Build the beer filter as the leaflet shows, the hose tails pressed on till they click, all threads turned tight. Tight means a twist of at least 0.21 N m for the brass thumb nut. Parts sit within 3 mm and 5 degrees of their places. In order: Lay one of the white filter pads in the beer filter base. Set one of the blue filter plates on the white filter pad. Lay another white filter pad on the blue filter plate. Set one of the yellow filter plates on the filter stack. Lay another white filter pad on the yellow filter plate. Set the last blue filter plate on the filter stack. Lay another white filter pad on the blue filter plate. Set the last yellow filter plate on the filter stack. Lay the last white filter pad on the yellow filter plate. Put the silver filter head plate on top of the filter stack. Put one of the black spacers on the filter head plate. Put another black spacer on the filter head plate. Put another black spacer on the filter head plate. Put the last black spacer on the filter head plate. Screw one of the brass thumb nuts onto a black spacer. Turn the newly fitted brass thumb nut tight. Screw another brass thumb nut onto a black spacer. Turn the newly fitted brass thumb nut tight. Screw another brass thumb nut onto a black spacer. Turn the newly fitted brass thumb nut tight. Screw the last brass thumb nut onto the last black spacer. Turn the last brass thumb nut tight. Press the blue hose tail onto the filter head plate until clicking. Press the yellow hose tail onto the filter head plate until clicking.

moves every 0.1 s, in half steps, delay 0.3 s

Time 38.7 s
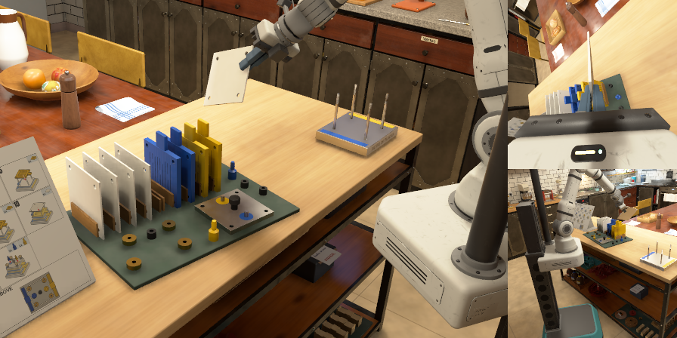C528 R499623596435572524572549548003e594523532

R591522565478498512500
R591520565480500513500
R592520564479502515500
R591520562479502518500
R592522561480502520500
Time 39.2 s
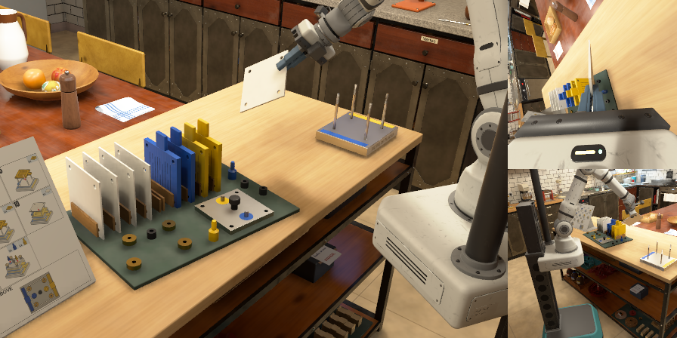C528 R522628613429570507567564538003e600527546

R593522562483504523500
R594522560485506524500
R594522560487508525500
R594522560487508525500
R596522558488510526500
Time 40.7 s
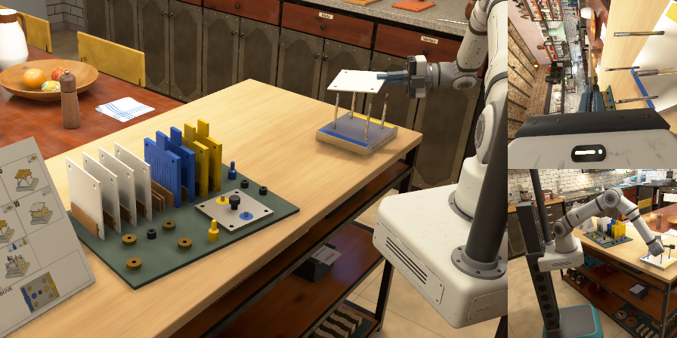C528 R596648658401513510513599502003e641567591

hold
hold
hold
hold
R500500500500504500500
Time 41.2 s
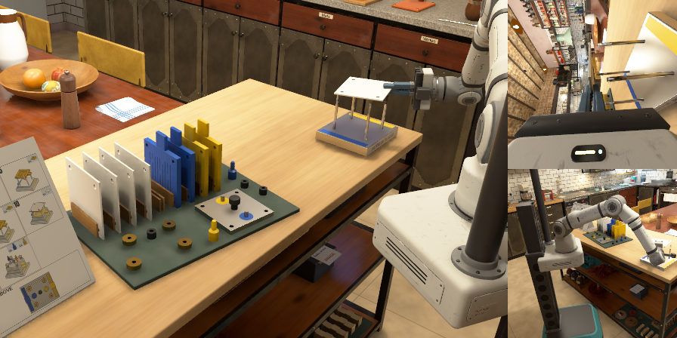C528 R600654660401508513508600500003e645577595

R498502499502510501500
R498504499502520501500
R496506500502526501500
R497504501502522501500
R498502499502516501500
R500502500
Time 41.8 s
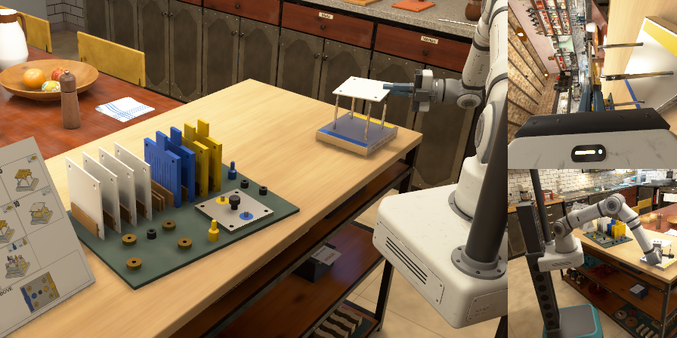C528 R600655660403508522508600500003e645575594

hold
hold
R500502500
R500504500
R500506500
R500508500
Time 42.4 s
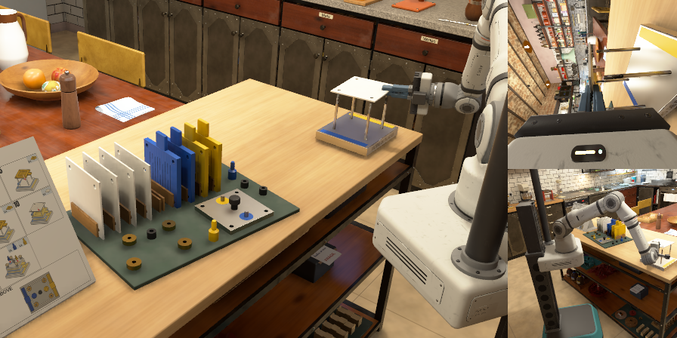C528 R599656660405507531508600500003e644572593

R500510500
R500512500
R500510500
R500508500
R500504500
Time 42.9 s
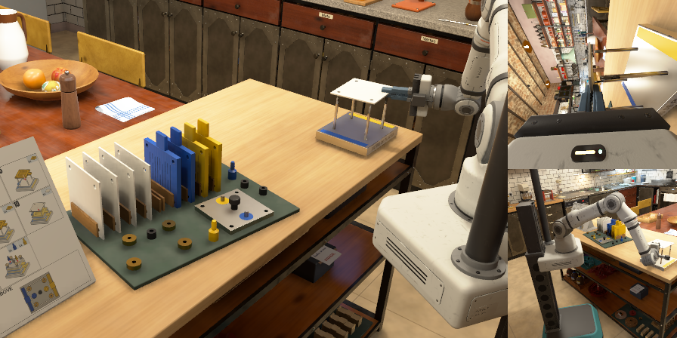C528 R599658660405507531508600500003e645573594

R500504500
R500504500
hold
hold
hold
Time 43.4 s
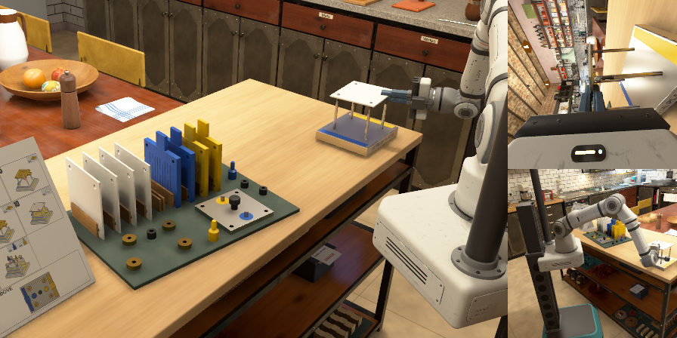C528 R599660660405507531507600500003e645575594

R498512499
R498530499
R498554499
R500572500
R500578500
R500572500499500497500
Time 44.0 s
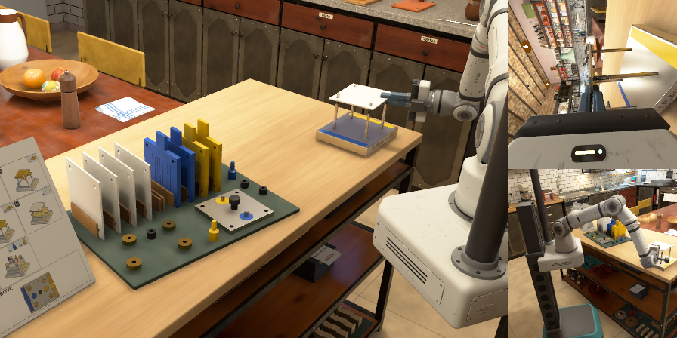C528 R599663660405507531508600501003e645577596

R502554501
R502538501
R500520500
hold
R501500498
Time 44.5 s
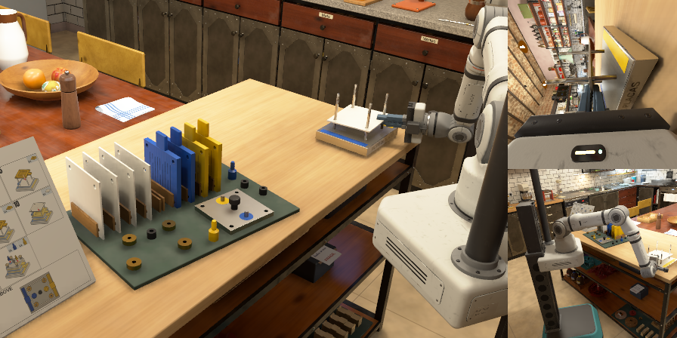C528 R599679660405508531508600500003e646591600

hold
hold
R500498500500500500510
R500498500500500500506
hold
hold
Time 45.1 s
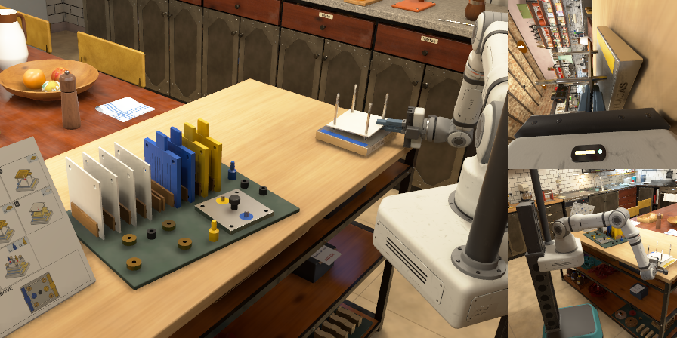C528 R599683660405508531509600500003e646594600

hold
hold
R500500500498500499500
R500502500498500496500
R500506500496502491500
R500508500495502485500
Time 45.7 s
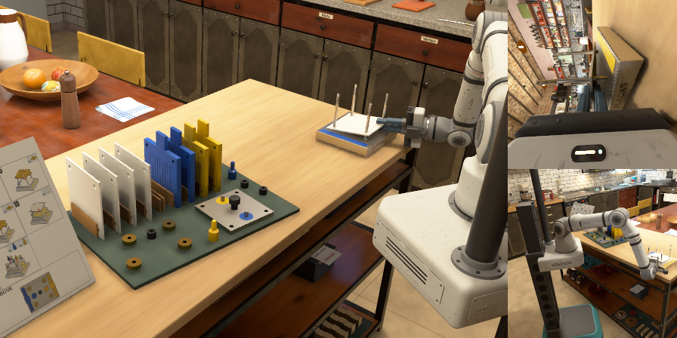C528 R599682660405508531509600500008e646594600

R500508500496500483500
R498508499496500488500
R507504497498500492500
R521496492
R539488487499500497520
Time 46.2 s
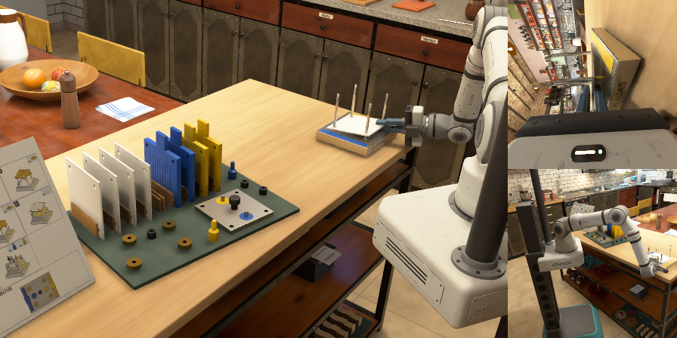C528 R599684660407517531517598497008e645590600

R550486482
R535474482499496494500
R507458485499488487500
R471440489500482478500
R444432491499478471500
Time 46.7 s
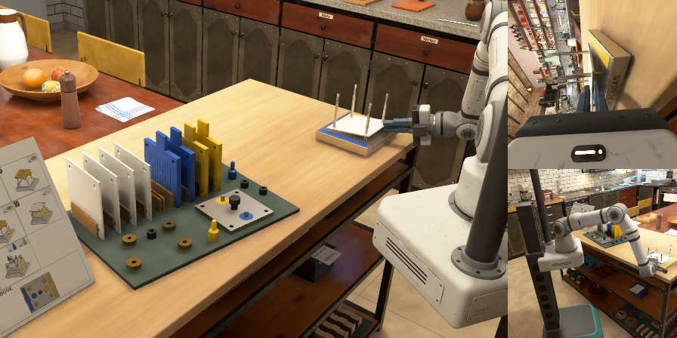C528 R606683658408522531521598496011e649587598

R425430490500476467500
R415432491500476467500
R410436488502476468500
R408442481502476468500
R405450470499476468500
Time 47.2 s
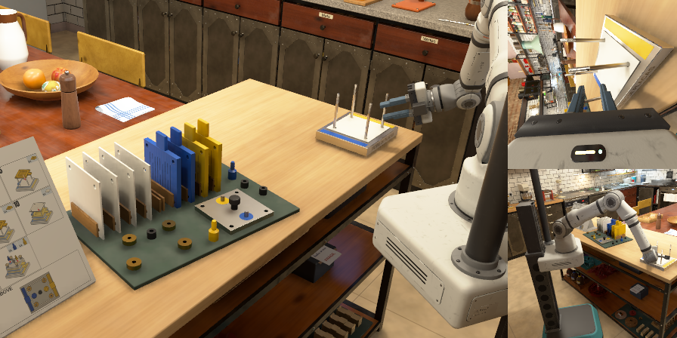C528 R601671655409537519537593499028e642568592

R402458461499476468500
R403466455499478471500
R403470448499478471500
R405472444499478471500
R405474444501478472500
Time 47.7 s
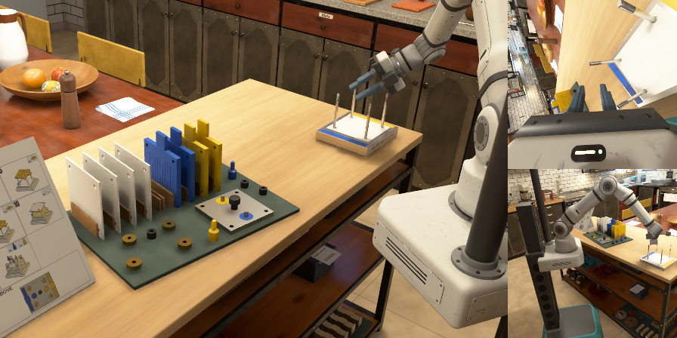C528 R575655649423563499563577511028e623552583

R405476444501480472500
R407476441503480473500
R407478441503480473500
R407480438503480476500
R407482438503480476500
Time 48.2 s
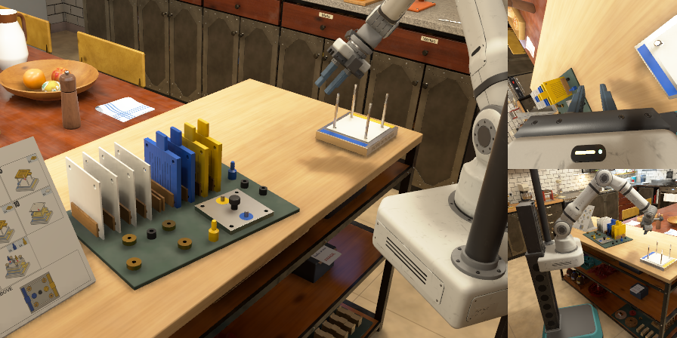C528 R551649636442580487577559524028e605543572

R409482435503480476500
R410484436503482476500
R412486434505482477500
R410490433504484479500
R411490431504484479500
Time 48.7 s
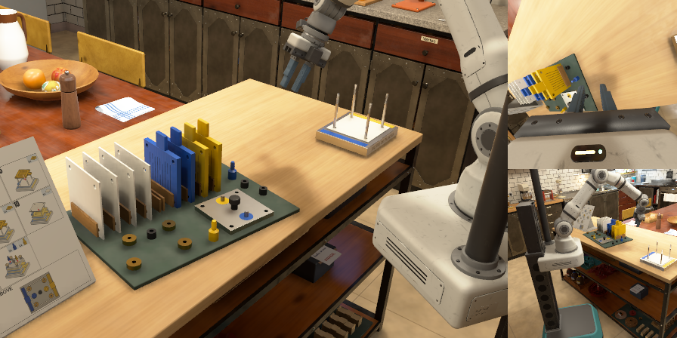C528 R527644620464592481582540540028e590541563

R412492430506486480500
R413492428505486482500
R413494428506486483500
R415498429506486483500
R414500426505488484500
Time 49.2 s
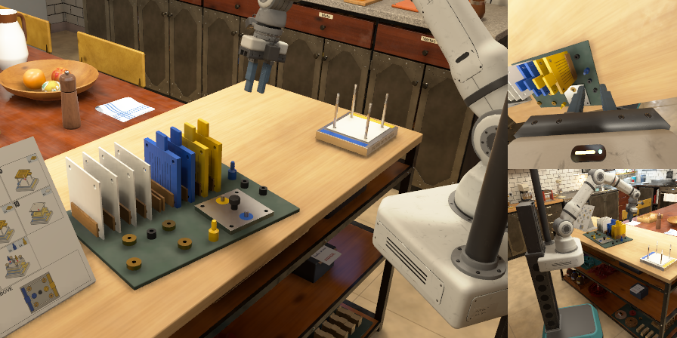C528 R507641605484597481582524552028e574544554

R415500425504488486500
R417502426504490486500
R420504428506490487500
R433506438505492492500
R454504454503494495500
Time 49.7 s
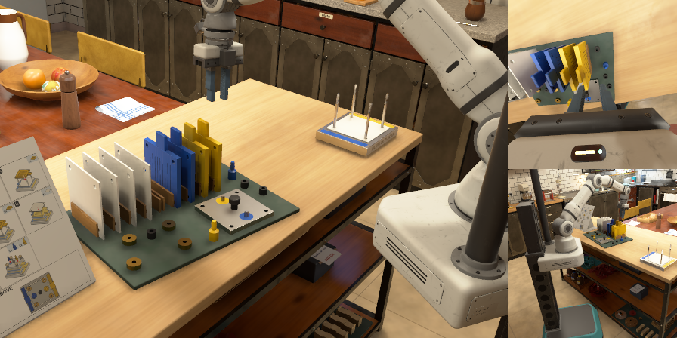C528 R483640585502599486577507563028e558553546

R476500475
R489500491501500498500
hold
R500500500500500500500
R502500501
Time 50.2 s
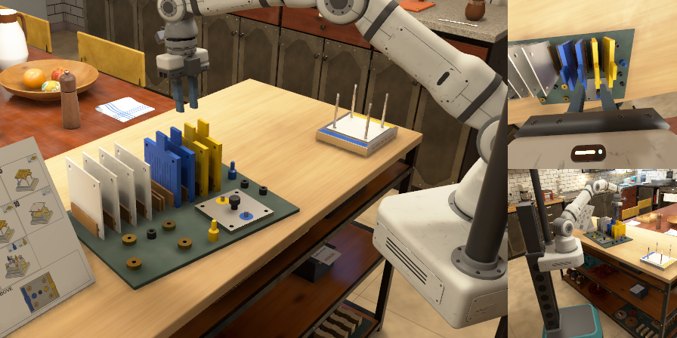C528 R469641571510599490573499568028e546563540

hold
hold
R490508496
R480518494
R473538490497500501500
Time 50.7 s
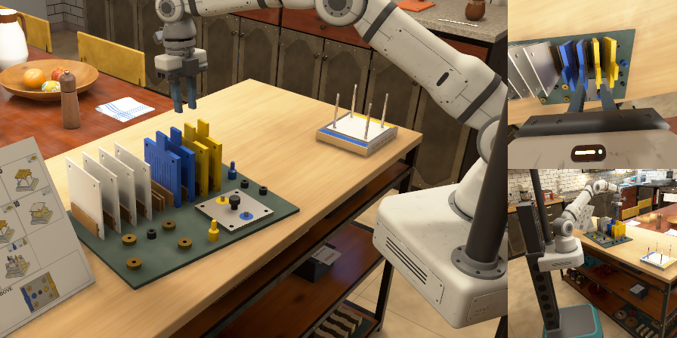C528 R468641571511599490573499568028e546564540

R471550489
R482558491
R494556491
R503548492
R503536495
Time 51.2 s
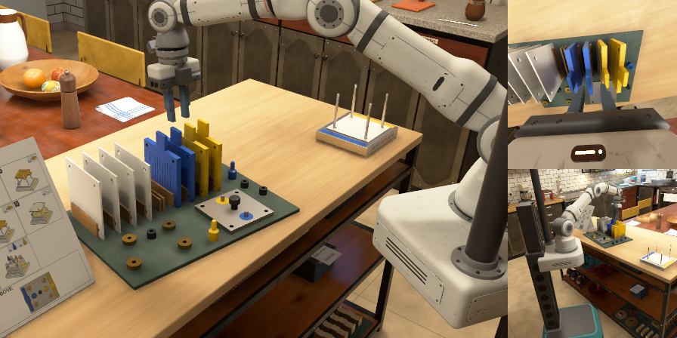C528 R464648570511599489573500568028e542571540

R501520498
hold
R500498500
R500498500500500500472
hold
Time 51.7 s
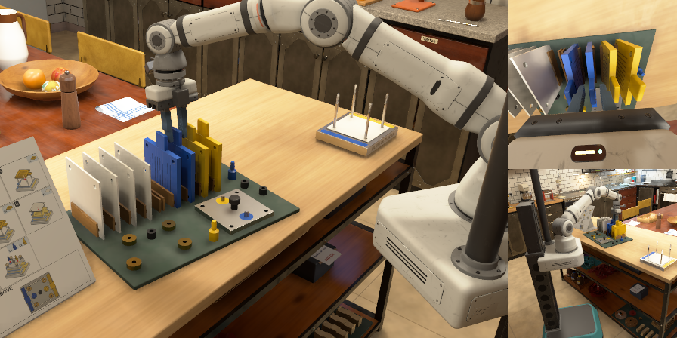C528 R463659568511599489573500568028e540574540

hold
hold
hold
hold
hold
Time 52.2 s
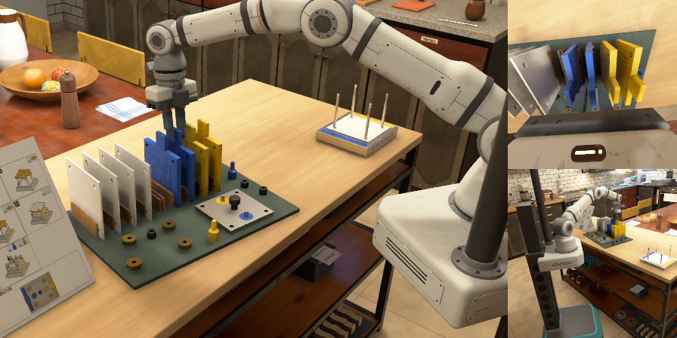C528 R463659568510599489573500568019e540574540

hold
R501486498
R501468498
R501444498
R500430500
R498426506500504504500
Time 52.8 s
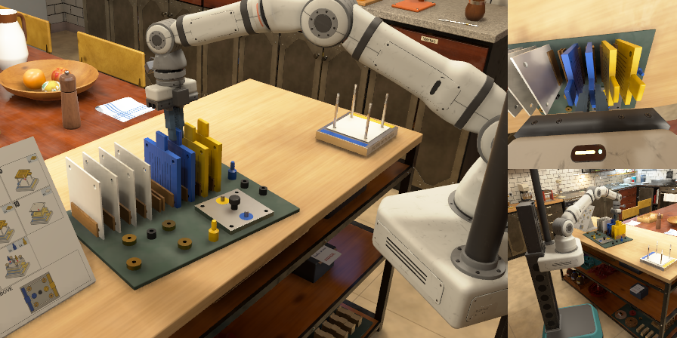C528 R463658568511599489573500568010e540574540

R499428513499508509500
R499432528499518516500
R498434541498524522500
R497438550496530526500
R499444554494532525500
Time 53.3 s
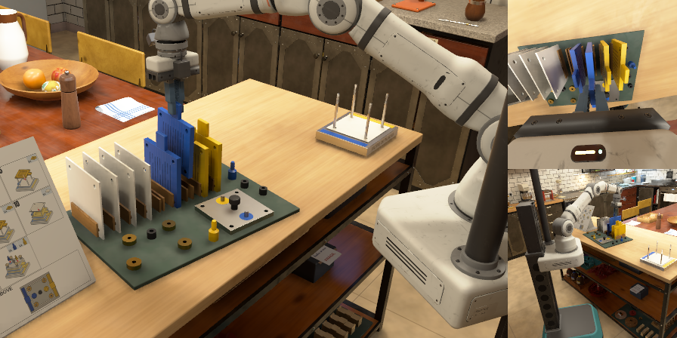C528 R463641570506599488576503565010e543568540

R499454554495532523500
R500464552495532523500
R499476549493534522500
R498486548493534522500
R493496548494534520500
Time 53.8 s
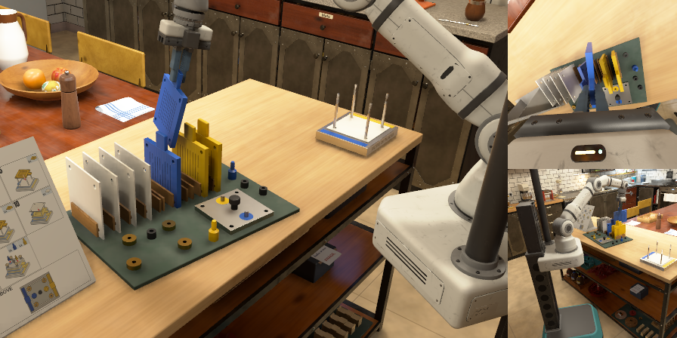C528 R462627583482597486588522543010e552558545

R488502545496532521500
R486504544498532522500
R486506544499534523500
R490508546499534523500
R490512548502534523500
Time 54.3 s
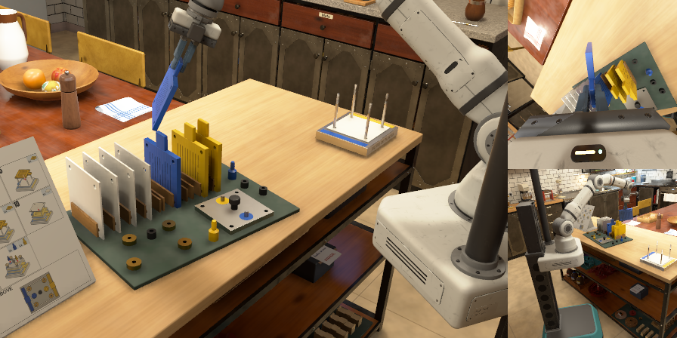C528 R460626595461591490590540514010e559553549

R494512551503534521500
R497512550503534521500
R503510552503534521500
R508512555506534520500
R514510556507534519500
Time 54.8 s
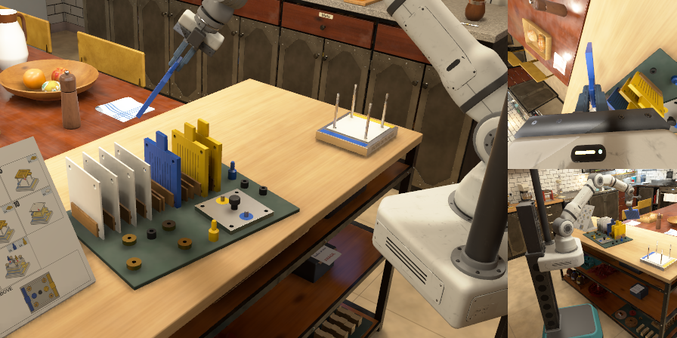C528 R457629607443582506581557489010e562551550

R521510556508536517500
R528510556508536517500
R533512556511536516500
R538512555511536516500
R544512554510536514500
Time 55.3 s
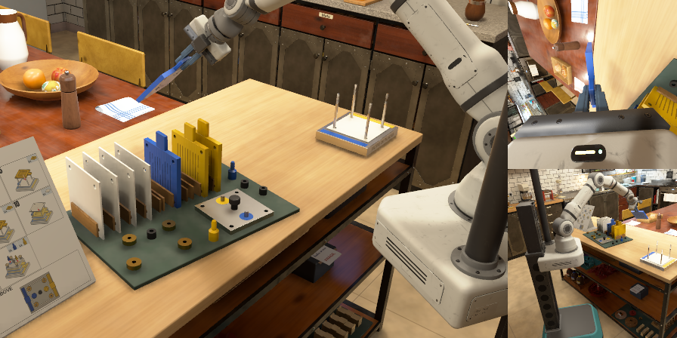C528 R461632621436571529564570470010e565549552

R552512549511536512500
R557512548514536511500
R563512547514536511500
R566512545514536511500
R574512540515536510500
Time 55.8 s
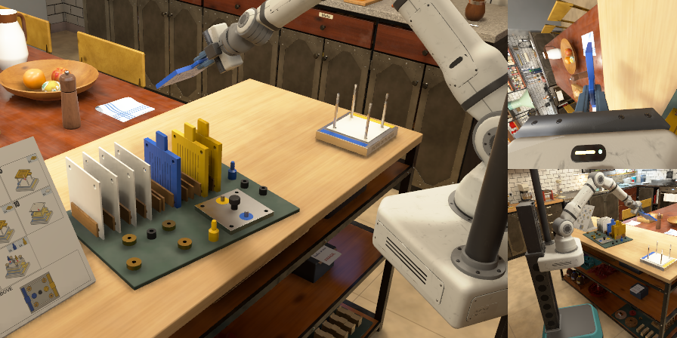C528 R472635635441559555544581460010e567548552

R579514536515538507500
R584514532515538507500
R587514527515536507500
R592514523515536507500
R594514520516538505500
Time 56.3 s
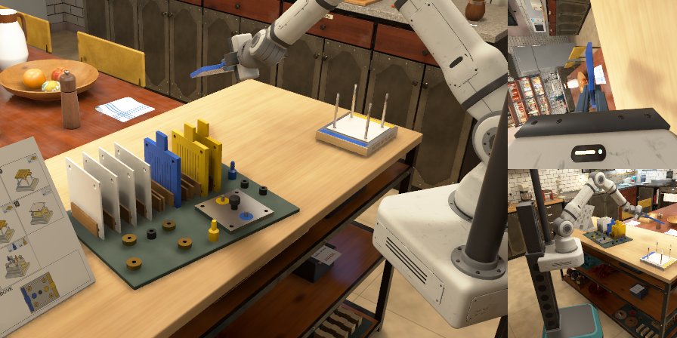C528 R490639645459547578524588460010e567548554

R597514515514538504500
R600514511514538504500
R606514508516538505500
R608514505517538504500
R610512502516536501500
